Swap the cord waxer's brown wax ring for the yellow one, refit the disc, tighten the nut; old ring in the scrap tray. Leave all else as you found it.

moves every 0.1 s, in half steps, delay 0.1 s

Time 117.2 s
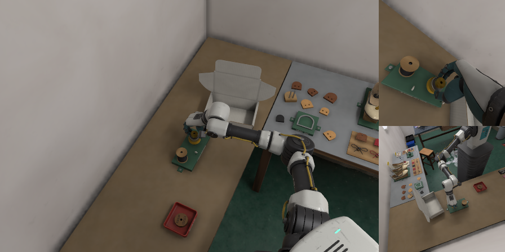C555 R494790446501600500410501544038t515520624i524573625m506573626r490541565l478539559e582740390

R500496500499424502500
R499494497501424503500
R500496496502422501500
R498496495502428501500
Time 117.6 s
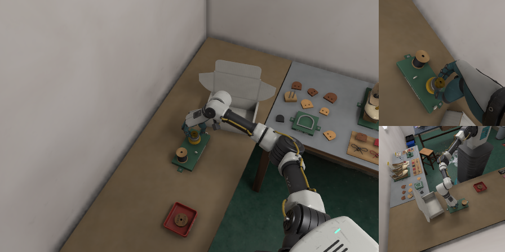C555 R494789447500600500400500496038t515520624i524573625m506573626r490541566l478539559e573742391

R498496495500444500500
R498496495500462500500
R503494495
hold
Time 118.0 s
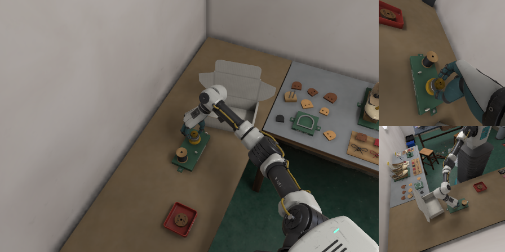C555 R493790447499600500407499462038t515520624i524573625m506573626r490541566l478539559e556742390

hold
hold
Rt500504500i500497500m501496500
R500498496500504500500t500511500i500490500m501494500
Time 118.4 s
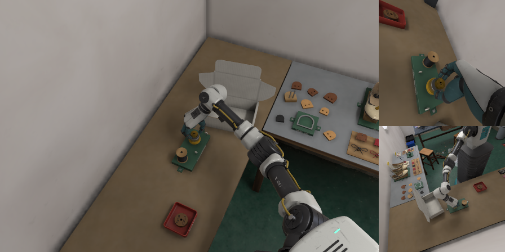C555 R494789447500600500408500462038t515520624i524573625m506573626r490541566l478539559e555742390

R502498496500508500500t500507500i500495500
R504496497501514498500t500505500i500495500m500494500
R504496497501524498500t500503499i500498499m500498499
R504496497502536501500t501508498i499495499m499496498r500500499l501500499
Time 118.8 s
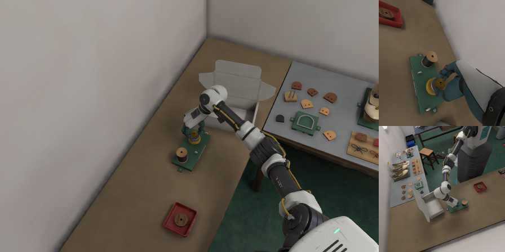C555 R493789447500600500405500468027t515526625i524567626m507567626r490541566l478539559e557743390

R505496498502554501500t502514496i499493498m499494497r500500497l501500497
R505496498500568500500t502515496i498492498m499493497
R505496498500578500500i498491498r500500497
R504496500500578500500r500500497l501500498
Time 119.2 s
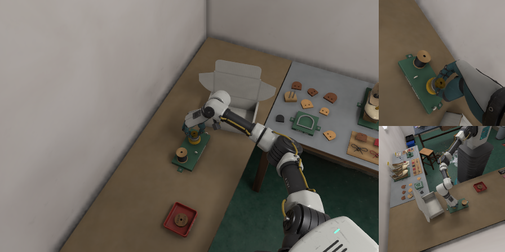C555 R493790447501600500400501504025t515528624i524567625m506567625r490541563l479539557e572742391

R503496499500576500500t501512497l501500498
R503496499502576501500i499490497r500500497l500500498
R503496499502582501500r500500497l500500498
R503496499502590501500
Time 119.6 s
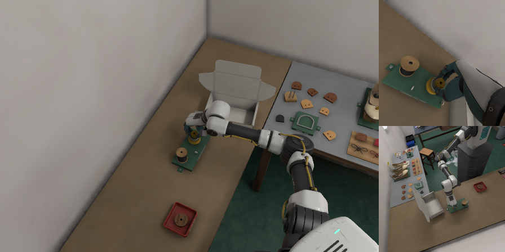C555 R493790446500600500415500552025t515528624i524567626m506567625r490540560l479539555e582740391

R503496499500598500500r500501497l500501498
R503496499500610500500
R502496501501618498500
R503496499501624498500
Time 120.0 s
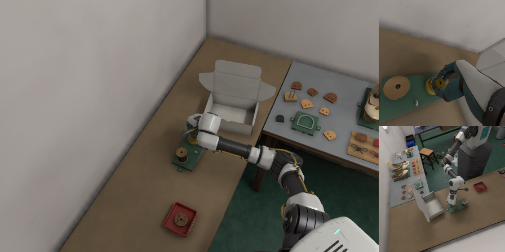C555 R493790447499600500466500594025t516527624i525567625m506566625r490541557l479540552e574754384

R501496498499626497500t499514496i498492498m500496499r499501499l500501499
R502496496499622497500
R502494496500618496500m501497499
R502494496502604496500t502515496r500501499l500501499
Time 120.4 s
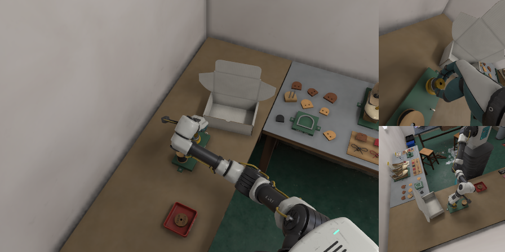C555 R493790447499600499546501589025t514526624i524566625m506566625r490542556l478541551e544764373

R502494496502590496500t502511498i499495499m500498500
R504494497501576498500t503510498
R504494497500564500500
R504494497502548501500i498494499m500496499
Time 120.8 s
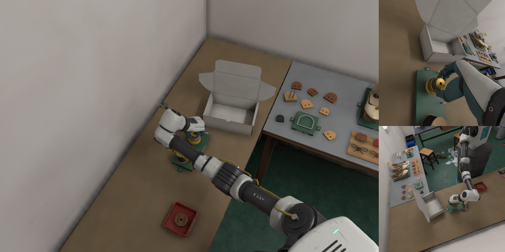C555 R493790447500600500588500548025t514526624i524567625m506567625r490543555l478542551e523752371

R504494497502528501500
hold
hold
hold
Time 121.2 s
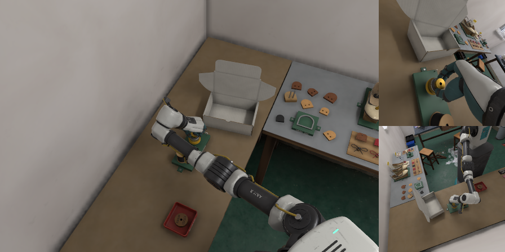C555 R493790447500600500595500532026t514526624i523567626m506567625r490543555l478542551e517743372

R504496496500494500500t502507499i500496499m500498499
R504496496500484500500t500502500i500499500m500499500
R504496497500466500500t500499500i500502500m500502500
R504496497500448500500t499497500i499504500m500504500
R503498495500430500500t499495500i500507500m500507500r500500501l500500501
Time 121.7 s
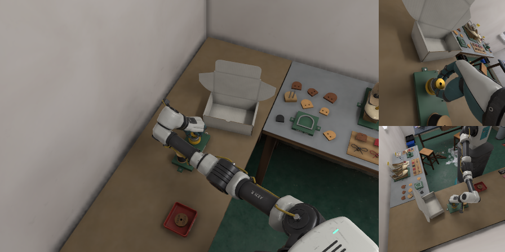C555 R493790447500600500591500542027t515525625i524567626m506567626r490543555l478542551e520748372

R504498496500414500500t500495500i500505500m500505500r500499504l500498504
R504496497500404500500t501497500r500497505l500499503
R503496499500392500500t501499500r500498506l500499504
R503496499499384502500t501501500r500499503
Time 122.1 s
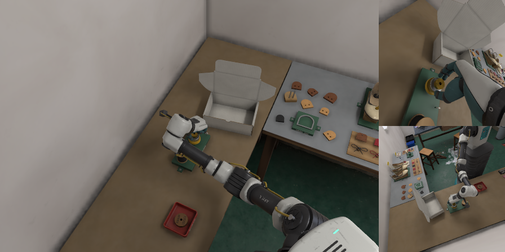C555 R494790447500600500556500583038t514520625i523573626m506573625r490541559l478541553e537762372

R503496499499378502500i500499500r500500502l501498504
R501494498501376503500r500500502
R499494497501374503500l501499503
R500494496499378502500r500500502
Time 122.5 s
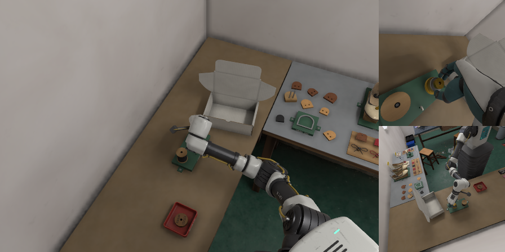C555 R494790447501600500480500598037t515521625i523573626m506573625r490540562l478539557e565761380

R501494498499394502500r500500502l500500502
R500494500498412504500r500500502
R499494502498424504500
R499494502499426502500
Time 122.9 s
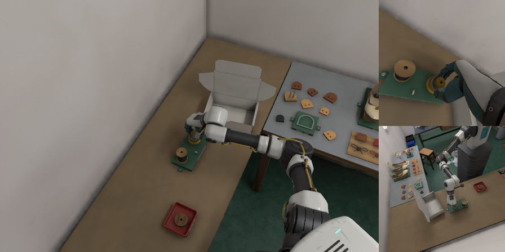C555 R494790446501600500420501559037t515521625i523573626m506573625r490540565l478539560e582742390

R500494500500426500500
R501494498500424500500
R501496498499424502500
R499496497501422503500
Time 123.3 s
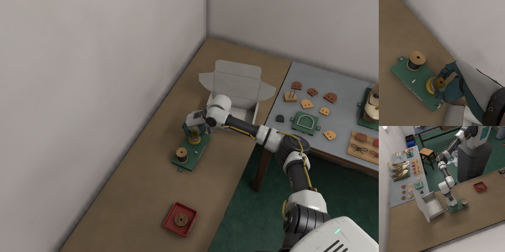C555 R494790447501600500401501515037t515521625i523573626m506573625r490540566l478539560e577741391

R498496495501428503500
R498494495502446501500
R501496494501466498500
R503496495501484498500
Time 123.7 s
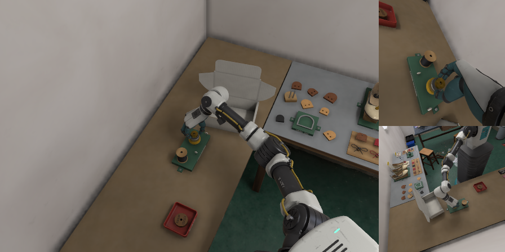C555 R493790447499600500405499469037t515521625i523573626m506573625r490540566l478539560e559743390

hold
hold
hold
R502496496500504500500t500506500i500494500m500495500
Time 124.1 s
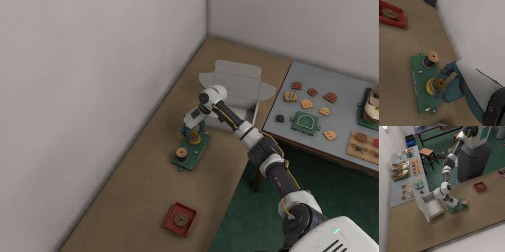C555 R494790447500600500407500463037t515521625i523573626m506573625r490540566l478539560e555742390

R500496496500506500500
R502496496500508500500t500506500i500493500m500495500
R504496497502512501500t500501500i500494500m500495500
R504496497502524501500i500499500m500495500
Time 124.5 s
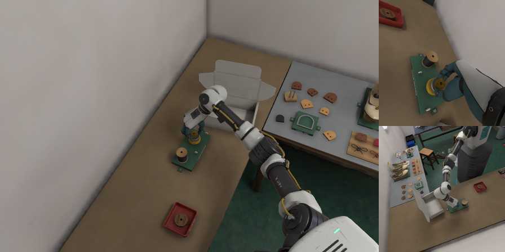C555 R493790447500600500406500465028t515525625i524568626m506568625r490540566l478539560e557743390

R505496498500536500500t500506499i500496499m500498499l501500499
R505496498500554500500t501512497i499494498m500497498r500500498l501501498
R504496500500568500500t502517495i499491497m500494497r500500497l501500497
R505496498500578500500t502515496m500493497
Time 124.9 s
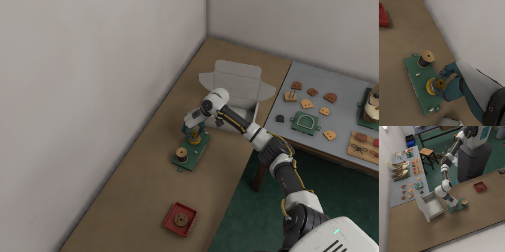C555 R493790447500600500401500487026t514526625i524567626m506568626r490540565l479539559e567743391

R504496500500578500500i498490497m500492497r500500497l501500497
R503496499500578500500r500500497
R503496499502578501500t502513497i498489497l501500498
R503496499503582499500r500500497l500500498
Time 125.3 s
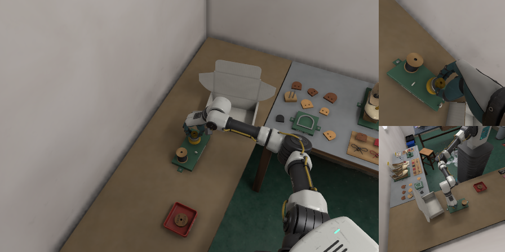C555 R493790446500600499407500536025t515528624i524567626m507568625r490540562l479539556e581740391

R503496499501588498500
R503496499500598500500r500501497l500500498
R503496499500610500500
R503496499501620498500t500512497i498491498m499495499l500501498
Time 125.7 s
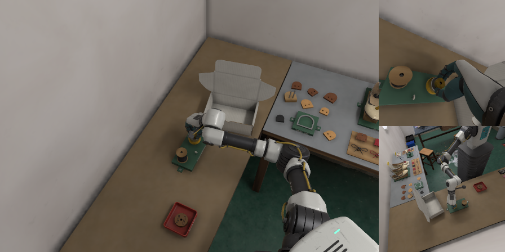C555 R493790447500600500442500581025t516527624i524567626m507567625r490540559l479539554e578750386

R501496498501624498500t500510497i499492498m499497499r499501498
R502496496501624498500t500512497
R502496496502620496500t500514496m500496498r499501499l500501499
R502494496500616496500t501516496i498492498r500502499
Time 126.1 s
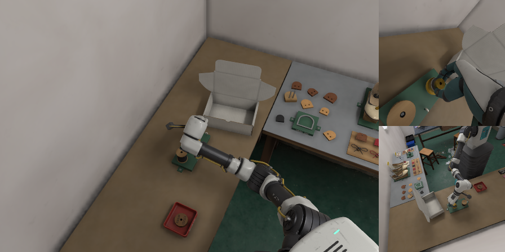C555 R493790447499600500519501598026t516526624i524566626m506566625r490541556l479540552e551764375

R502494496500604496500l500501499
R504494497501590498500t502515496
R504494497501576498500m500494498
R504494496500562500500t503515496
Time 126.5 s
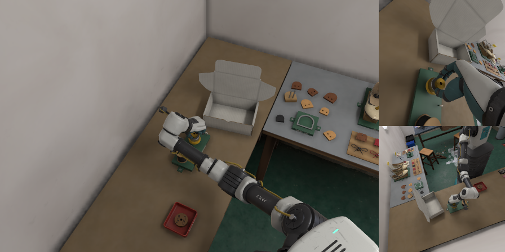C555 R493790447500600500578500563025t514526624i524566626m506567625r490543556l478541551e527755371

R504494496500546500500
R504494496502526501500
hold
hold
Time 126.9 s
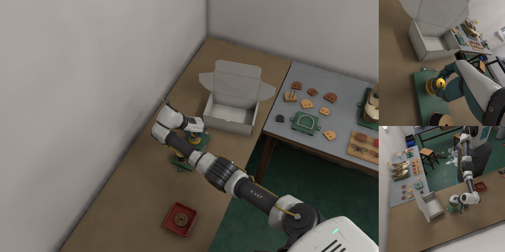C555 R493790447500600500594500533025t515526624i524566626m506567625r490543556l478541551e517743372

R504494497500494500500t502514497
R504494497498486499500t501506499i499496499m500498499
R504494497500466500500t500499500i500501500m500501500
R504494497500446500500t500498500i500503500m500503500
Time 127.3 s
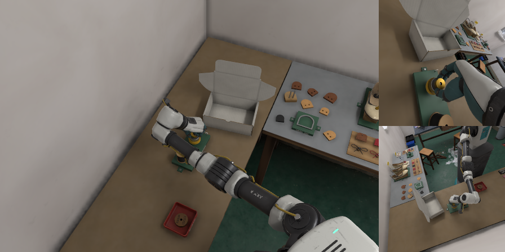C555 R493790447500600500593500536026t515526625i524566626m506567625r490543556l478541551e518745372

R504496497500428500500t500496500i500505500m500505500
R504496497500416500500t499495500i500506500m500505501r500499502l500499501
R504498497500404500500i500504500r500498506l501498505
R502498496501392503500t500498500r500499505l500499504
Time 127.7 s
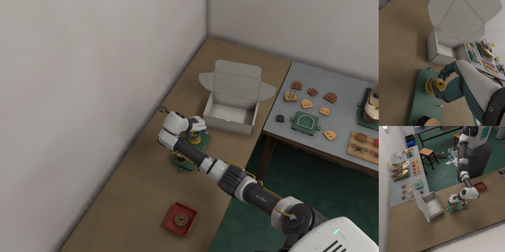C555 R494790447500600500569500572034t515522625i524571626m506571625r490543556l478541551e531758371

R503496499501382503500r500499503l501499506
R503496499501376503500t500501500r500498504
R503494499500376500500l501499504
R500496496500376500500l500500502
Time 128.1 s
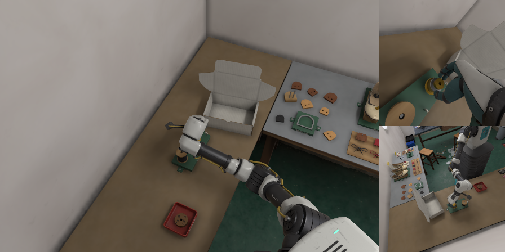C555 R494790447500600500501500600038t515520625i524573626m506573626r490541561l479539557e558764377

R500494496499380502500r500500502l500500502
R499494497498396504500l500500501
R500492500498412504500
R499494502498422504500r500501501
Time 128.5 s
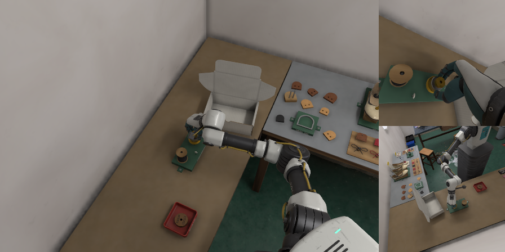C555 R494790446501600500429501570037t515521625i524573626m506573626r490539565l478539560e581746388

R501494503499426502500
R501494503499426502500
R500494500500424500500
R499496497499424502500
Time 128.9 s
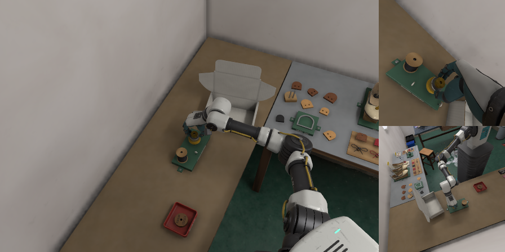C555 R494790447501600500404501527037t515521625i524573626m506573626r490540566l479539560e579740391

R498496495502424501500
R498496495502432501500
R499496493502448501500
R501496494500466500500
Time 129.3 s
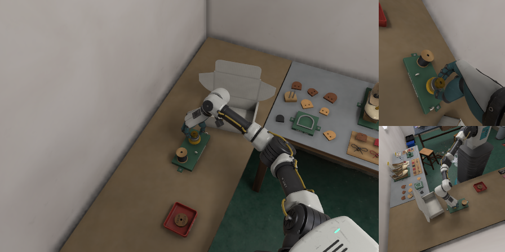C555 R494790447500600500402500479037t515521625i524573626m506573626r490540566l479539560e564743391

hold
R502494496
hold
hold
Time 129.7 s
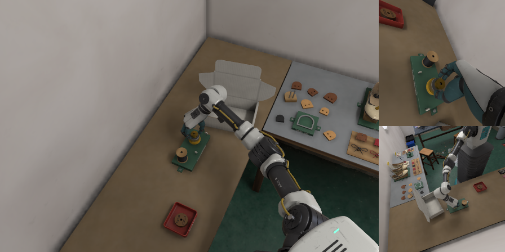C555 R493790447500600500407500464037t515521625i524573626m506573626r490540566l479539560e556742390

R502496496500502500500t500506500i500494500m500494500
R502496496500506500500
R502496496500508500500t500506500i500494500m500494500
R504496497502512501500t500501500i500496500
